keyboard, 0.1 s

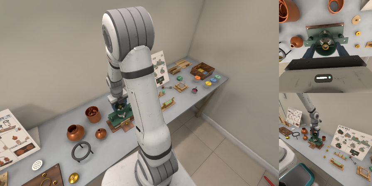R -127 626 471, 1 100 0, 81 -1 58, 71. Base. Camera 790, 0 73 69, 100 0 0

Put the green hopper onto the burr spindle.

> f3 x11
